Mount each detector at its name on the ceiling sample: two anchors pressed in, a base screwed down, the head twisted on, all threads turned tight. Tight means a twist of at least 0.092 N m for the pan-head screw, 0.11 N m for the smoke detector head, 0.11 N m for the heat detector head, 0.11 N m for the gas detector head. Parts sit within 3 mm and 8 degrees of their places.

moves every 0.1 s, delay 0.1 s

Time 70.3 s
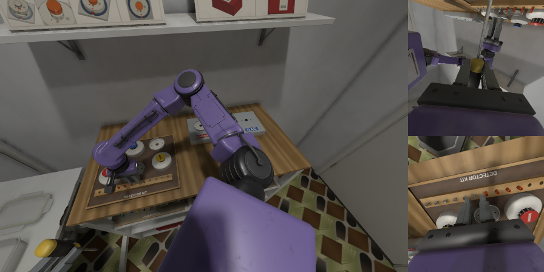C549 R424644311500600500403500476020e490555350 L416611255545506589411500545029e415579131 E438549

R503517500500499500500
R502514500
R500509500
R500506499
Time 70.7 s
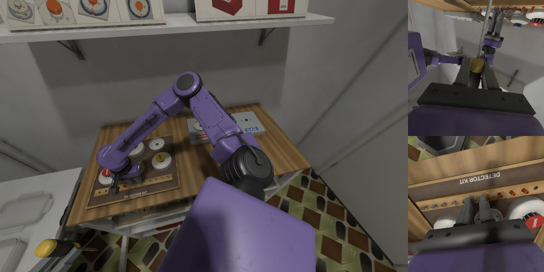C549 R425649311500600500403500476020e489557350 L416611255545506589411500545029e415579131 E438549

hold
hold
hold
R500500500500500500480
hold
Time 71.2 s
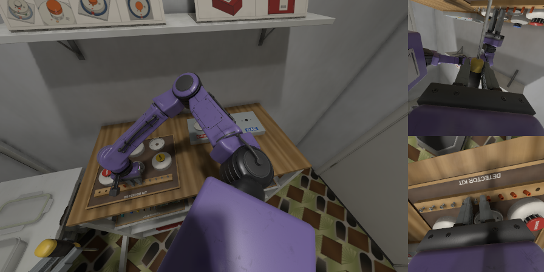C549 R425650311500600500403500475020e489558350 L416611255545506589411500545029e415579131 E438549

hold
hold
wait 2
R500482500e507495503
R502465502
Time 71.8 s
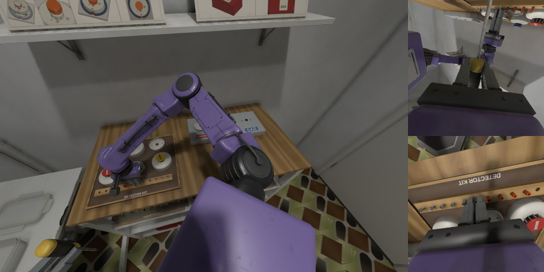C549 R425650311500600500403500475008e489558350 L416611255545506589411500545029e415579131 E438549

R507450511
R516450521500501500500
R527462536e548490516
R535476547e556502519
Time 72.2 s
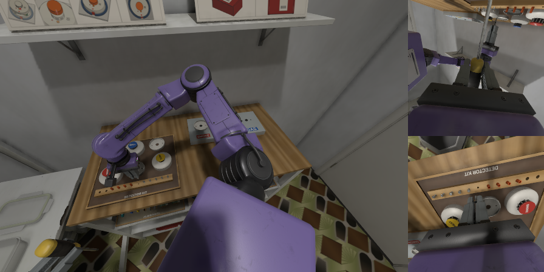C549 R427635315499600500403500476008e495552352 L416611255545506589411500545029e415579131 E438549

R540490555500501499500e560512519
R542497557500501499500e561516515
R542500557e561520511
R542501556500501499500
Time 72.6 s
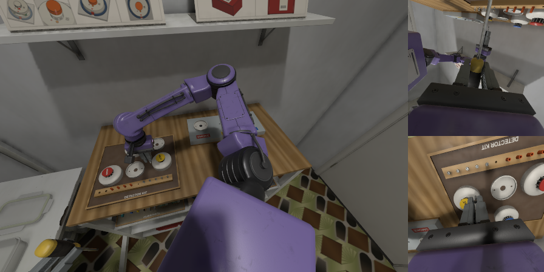C549 R440631333499600500403499477008e515554358 L416611255545506589411500545029e415579130 E438549

R542501557
R542501558
R542501558501501499500
R542501558
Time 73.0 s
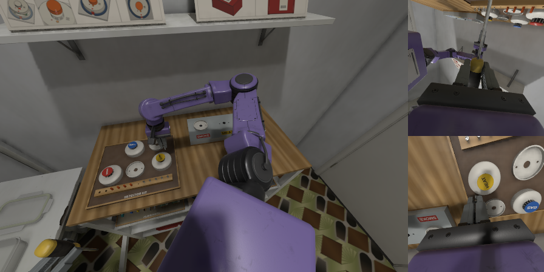C549 R453631352499600499403499478008e534562360 L416611255545506589411500545029e415579131 E438549

R542501558
R542501557500501499500
R543501558
R543501558
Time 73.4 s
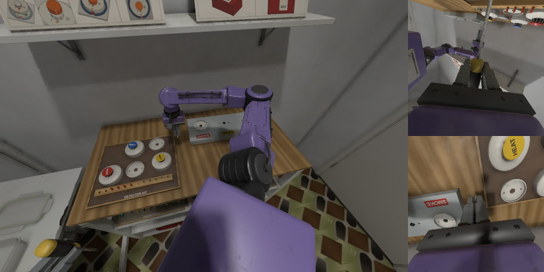C549 R466631371499600499402499479008e548570357 L416611255545506589411500545029e415579131 E438549

R543502558501501499500
R542503557
R538505552501501499500
R533508544
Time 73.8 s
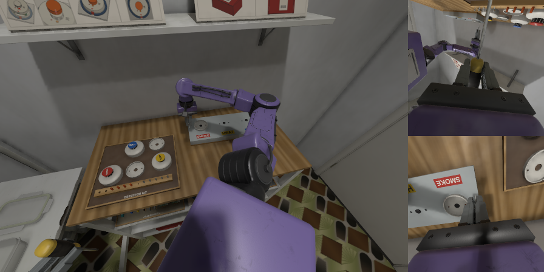C549 R480631390500600500402499480008e555577354 L416611255545506589411500545029e415579131 E438549

R522513530
R512517516501501500500
R504513506
R501507501
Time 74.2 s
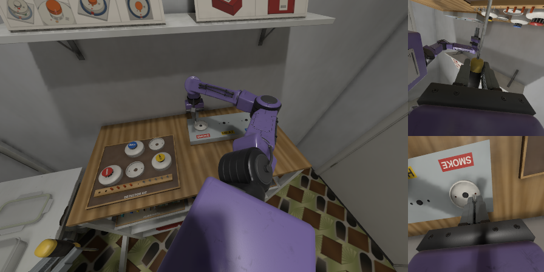C549 R487635400500600500402500480008e557578353 L416611255545506589411500545029e415579130 E438549

R500502500500500500500
hold
hold
hold
R500505500
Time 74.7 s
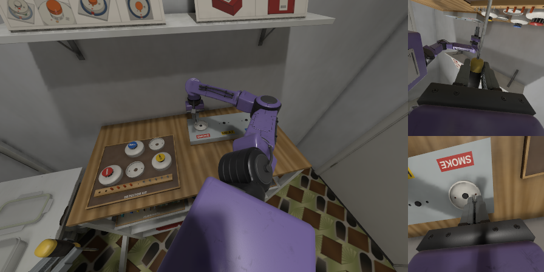C549 R487637400500600500402500481008e557578353 L416611255545506589411500545029e415579131 E438549

R500510500
R501513500
R500511500
R500507500
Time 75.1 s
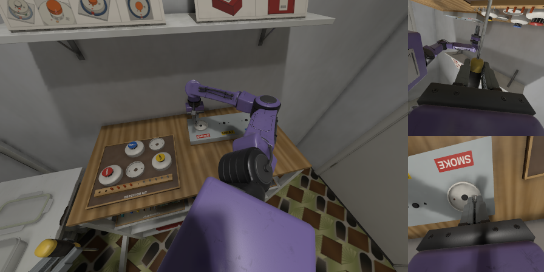C549 R487640400500600500402500481008e557578353 L416611255545506589411500545029e415579131 E438549

hold
hold
hold
R500500500
R501498500
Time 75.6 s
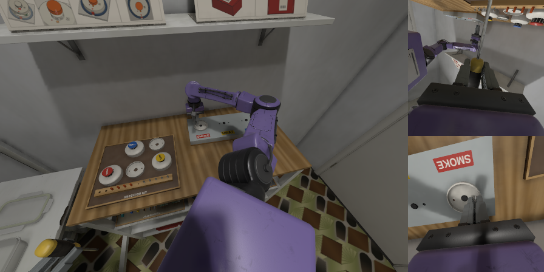C549 R487640400500600500402500480008e557578354 L416611255545506589411500545029e415579131 E438549

hold
hold
R500501500
R500504500
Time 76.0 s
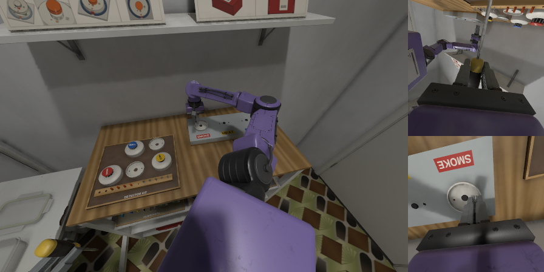C549 R487640400500600500402500481008e557578353 L416611255545506589411500545029e415579131 E438549

hold
hold
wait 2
R500500500
R500498500
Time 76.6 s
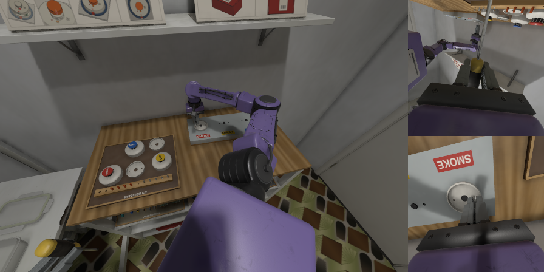C549 R487640400500600500402500480008e557578354 L416611255545506589411500545029e415579131 E438549

hold
R501498501
R501501500
R501504500
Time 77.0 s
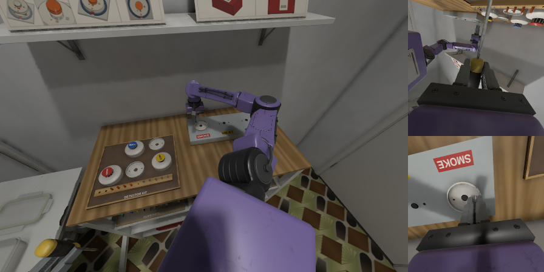C549 R487640400500600500402500481008e557578353 L416611255545506589411500545029e415579131 E438549

hold
hold
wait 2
R500500500
R500498500
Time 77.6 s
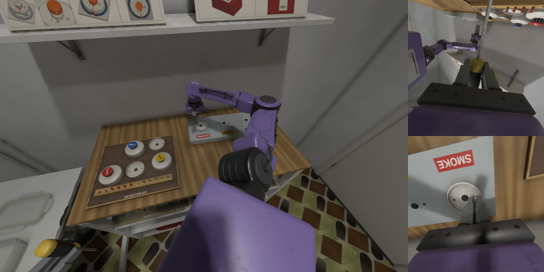C549 R487640400500600500402500480008e557578354 L416611255545506589411500545029e415579131 E438549

hold
R499498500
R499501500
R499504500
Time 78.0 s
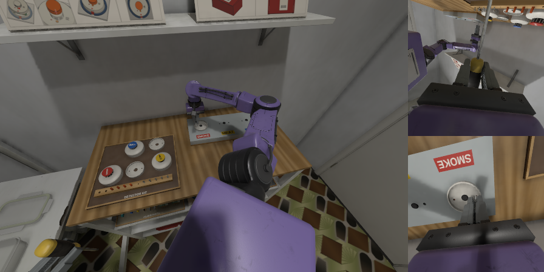C549 R487640400500600500402500481008e557578353 L416611255545506589411500545029e415579130 E438549

hold
hold
hold
hold
R501502499
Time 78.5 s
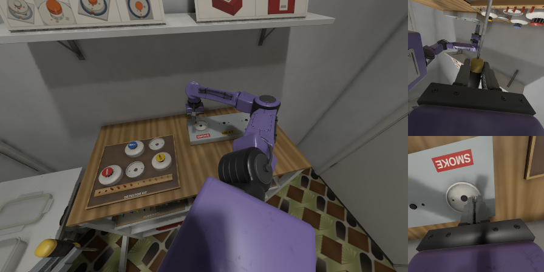C549 R487641400500600500402500481008e556578354 L416611255545506589411500545029e415579130 E438549

R501504499
hold
R500503499
hold
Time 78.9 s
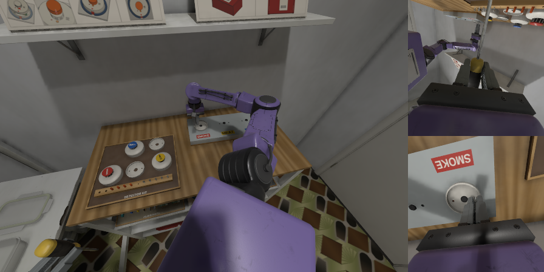C549 R487642400500600500402500481008e557578353 L416611255545506589411500545029e415579131 E438549

hold
hold
R500504500
R500507500
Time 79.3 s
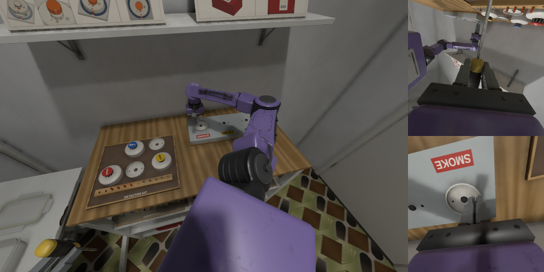C549 R487642400500600500402500481008e557578353 L416611255545506589411500545029e415579131 E438549

R500509500
R500507500
R500505500
hold
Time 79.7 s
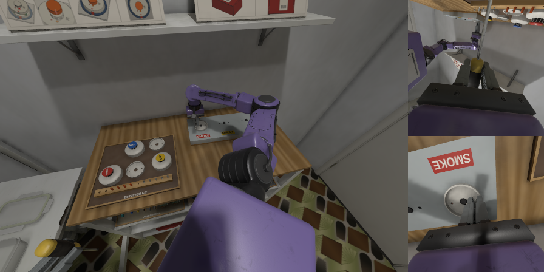C549 R487645400500600500402500481008e556578354 L416611255545506589411500545029e415579130 E438549

hold
hold
hold
R500501499500500500512
hold
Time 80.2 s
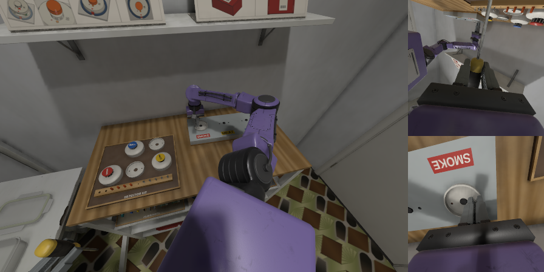C549 R487645400500600500402500481008e556578354 L416611255545506589411500545029e415579131 E438549

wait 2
R500500500
R500497500
R500493500
R500487500
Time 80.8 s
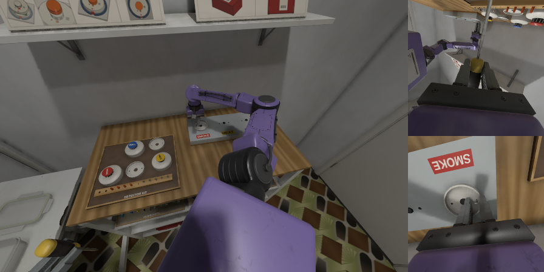C549 R487645400500600500402500481020e556578354 L416611255545506589411500545029e415579131 E438549

R496484494
R489482483
R480485470
R472490457500499500500
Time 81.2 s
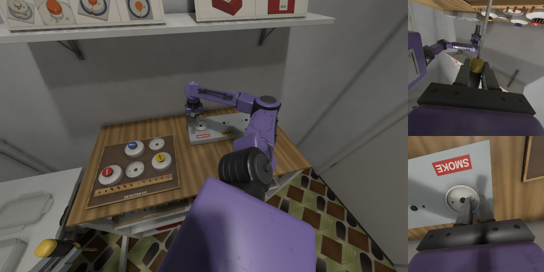C549 R485640397500600500402500481020e557578353 L416611255545506589411500545029e415579130 E438549

R467495449
R464498445
R463499444
R463500444499499500500
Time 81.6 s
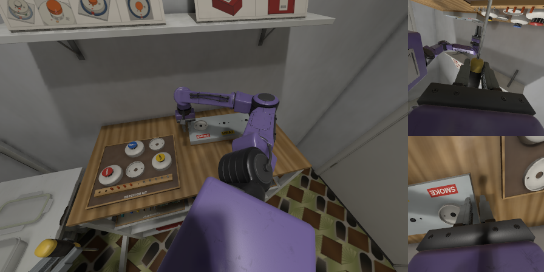C549 R474638380500600501402500480020e555577354 L416611255545506589411500545029e415579131 E438549

R463501444
R464501443
R464500443500499500500
R464500443e459477509
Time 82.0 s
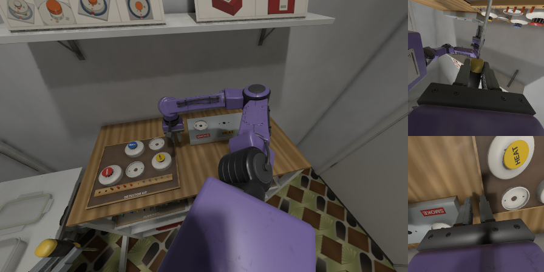C549 R462638362500600500402500479020e547570358 L416611255545506589411500545029e415579131 E438549

R463500444e455476507
R463500444499499501500
R463500444
R463500443
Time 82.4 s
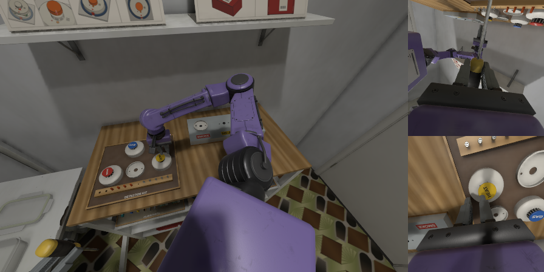C549 R450638343500600501402500478020e532562360 L416612255545506589411500545029e415579131 E438549

R463501443499499500500e441480492
R463502444e440484488
R465504448e444490486
R469509454499499501500
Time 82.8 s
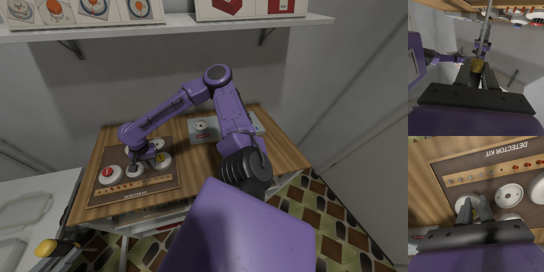C549 R439638324501600500403501477020e512554358 L416611255545506589411500545029e415579131 E438549

R477513465
R486516480
R494514491
R498509498
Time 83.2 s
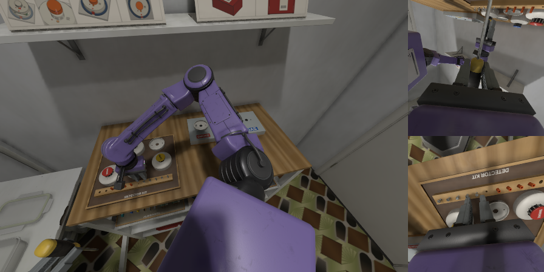C549 R432642313500600500403500476020e498553353 L416611255545506589411500545029e415579131 E438549

hold
hold
hold
R499507500
R499513501
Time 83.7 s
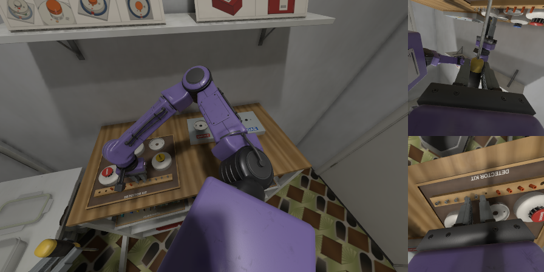C549 R431644313500600500403500476020e496554353 L416611255545506589411500545029e415579131 E438549

R500517501e496510501
R500514501
R500510500
R500505500
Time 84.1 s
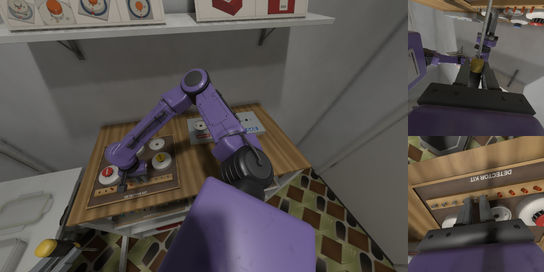C549 R431649313500600500403500476020e495556353 L416611255545506589411500545029e415579131 E438549

hold
hold
hold
R500500500500500500480
hold
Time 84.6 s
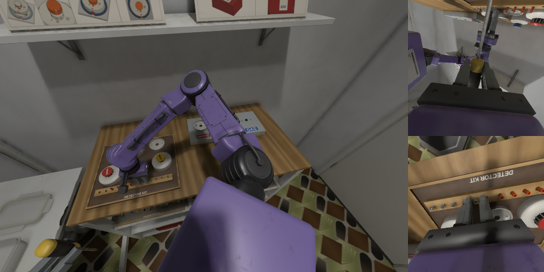C549 R431650313500600500403500476020e495557353 L416611255545506589411500545029e415579131 E438549

hold
hold
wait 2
R500482500
R502463502e513484501
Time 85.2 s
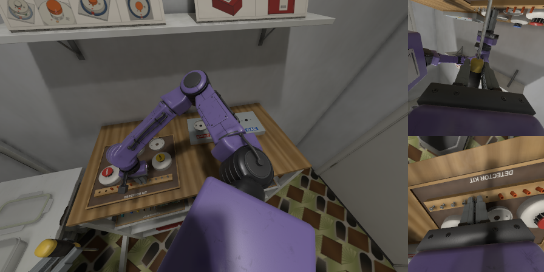C549 R431650313500600500403500476008e495557353 L416611255545506589411500545029e415579131 E438549

R509449511e527480505
R520449522e541484509
R531462537e555495514
R540477548500501499500e563507515
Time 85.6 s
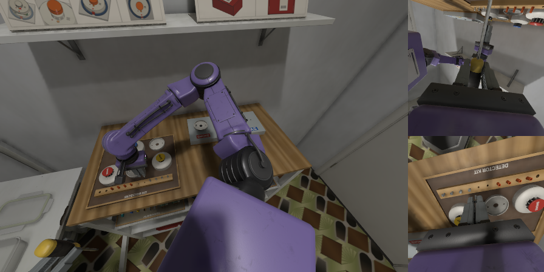C549 R435634317499600500403499476008e502552355 L416611255545506589411500545029e415579131 E438549

R545491555e566518513
R546498557e568525509
R547501558
R547501557501501499500
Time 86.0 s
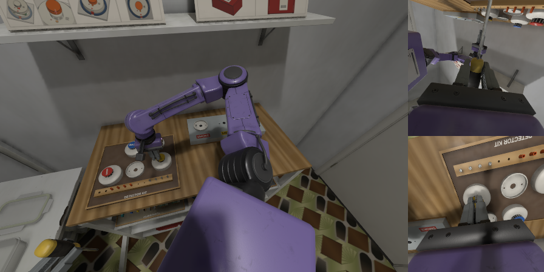C549 R448630335499600499403499477008e524556359 L416611255545506589411500545029e415579130 E438549

R547501557
R547501557
R547501558500501499500
R547501558
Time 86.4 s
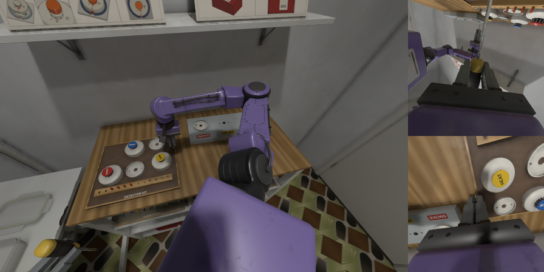C549 R463630354499600500402499478008e545568358 L416611255545506589411500545029e415579131 E438549

R547501558
R547501558501501499500
R547501558
R548501558501501499500
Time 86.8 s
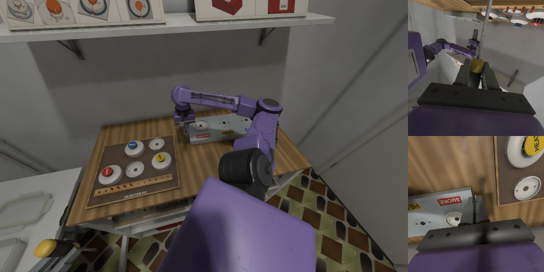C549 R478630373499600499402499479008e559581352 L416611255545506589411500545029e415579130 E438549

R548501558
R547502557
R544505553501501499500
R538508546
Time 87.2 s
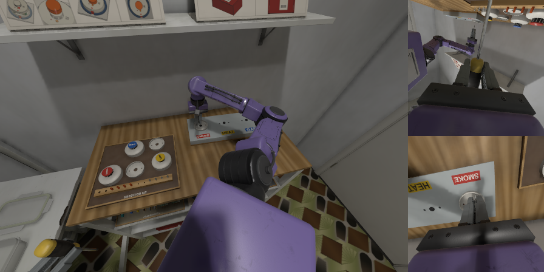C549 R493630392499600499402499480008e564587348 L416611255545506589411500545029e415579130 E438549

R526513531
R514516517
R506514506
hold
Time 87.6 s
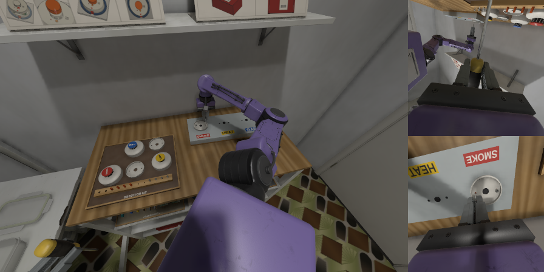C549 R502635402500600500402500480008e564588347 L416611255545506589411500545029e415579130 E438549

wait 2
R500500500
hold
R500503500
R500508500
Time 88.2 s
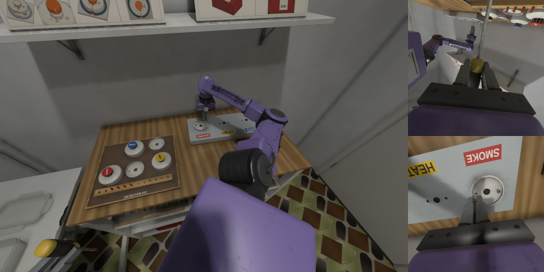C549 R502636403500600500402500480008e565588347 L416611255545506589411500545029e415579130 E438549

R500512501
R500513501
R500510501
hold
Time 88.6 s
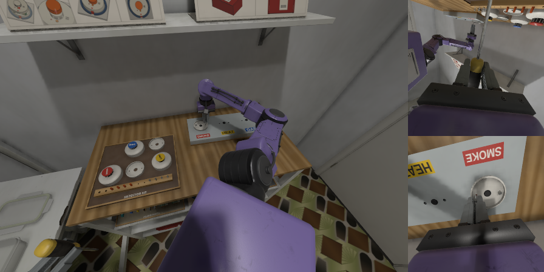C549 R502640403500600500402500480008e564588347 L416611255545506589411500545029e415579130 E438549

hold
hold
hold
R500502499
R500504499
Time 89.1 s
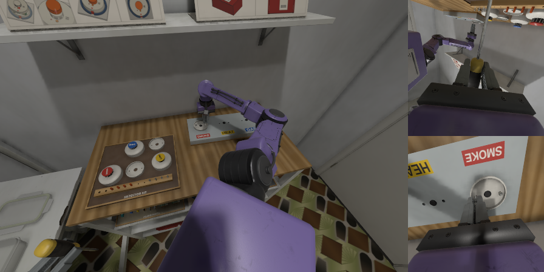C549 R502641403500600500402500480008e564589347 L416611255545506589411500545029e415579131 E438549

hold
R501502500
hold
hold
R500505500
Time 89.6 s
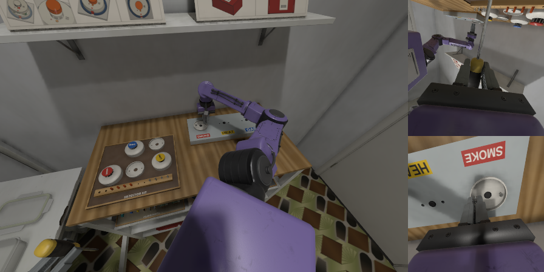C549 R502642403500600500402500480008e565589347 L416611255545506589411500545029e415579130 E438549

R500509500
R500510500
R500508500
hold
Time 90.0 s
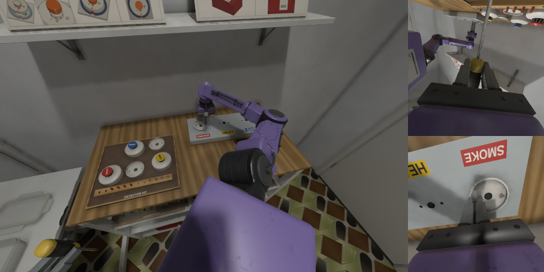C549 R502644403500600500402500480008e565589347 L416611255545506589411500545029e415579131 E438549

hold
hold
hold
R500501499499500500512
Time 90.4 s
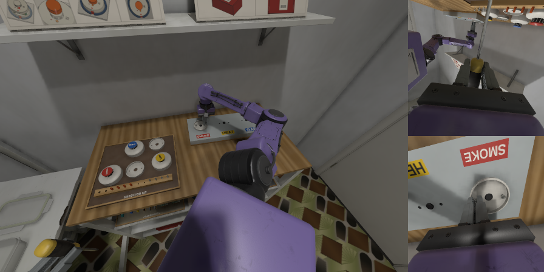C549 R502645403500600500402500480008e564589347 L416611255545506589411500545029e415579131 E438549

hold
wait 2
R500500500
R500497500
R500493500
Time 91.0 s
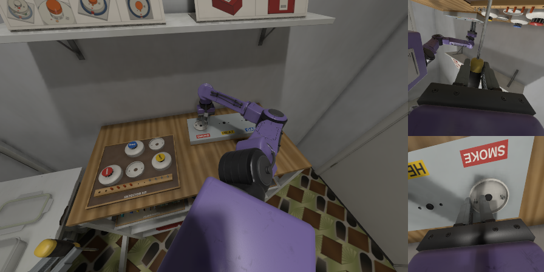C549 R502645403500600500402500480020e564589347 L416611255545506589411500545029e415579131 E438549

R500488500
R495484495
R485482486
R472484474
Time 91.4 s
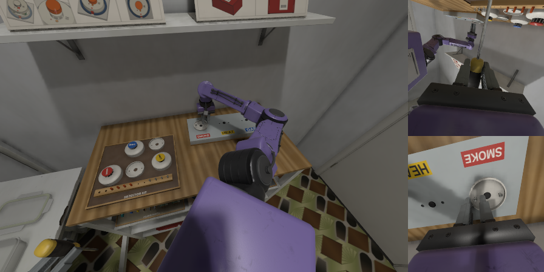C549 R501641402500600500402500480020e564588347 L416611255545506589411500545029e415579130 E438549

R460490463
R453495457
R450499453500499500500
R449499452
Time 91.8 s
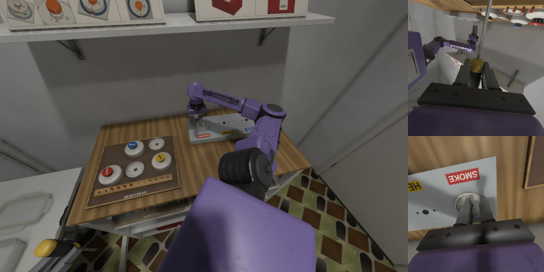C549 R488638390500600500402500480020e562585349 L416611255545506589411500545029e415579131 E438549

R449500452
R449500452
R449500453
R449500452499499501500e456461515
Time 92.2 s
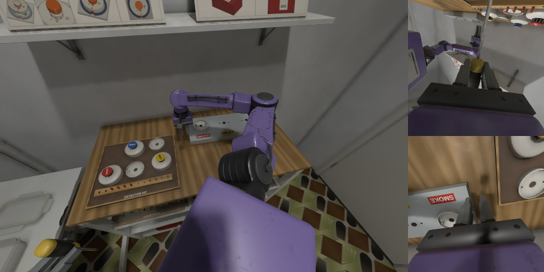C549 R471637374501600500402501480020e554576355 L416611255545506589411500545029e415579130 E438549

R449500453e449459513
R449499453
R448499453500499501500
R448500452
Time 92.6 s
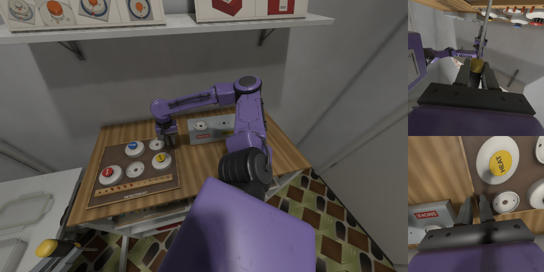C549 R455638358501600500402501479020e538563359 L416612255545506589411500545029e415579131 E438549

R448500452
R448500452e437480491
R448499453e439485487
R448499452499499501500e439490483
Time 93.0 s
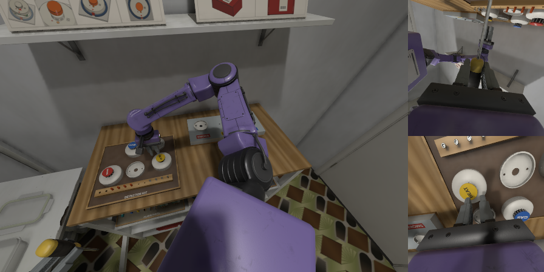C549 R438638342501600500402501478020e517553358 L416612255545506589411500545029e415579131 E438549

R448499453e440492479
R447499452e440495475
R447499452e443498472
R448499452500499501500e445501469
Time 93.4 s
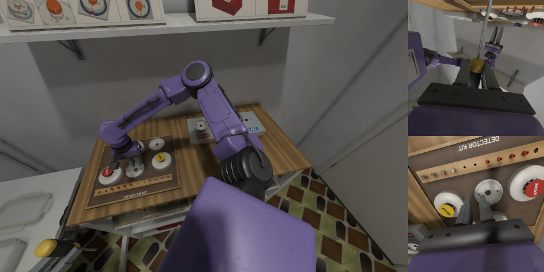C549 R421638326501600500403501477020e496550352 L416611255545506589411500545029e415579131 E438549

R448500453e447506466
R451503456
R456508460
R466513470
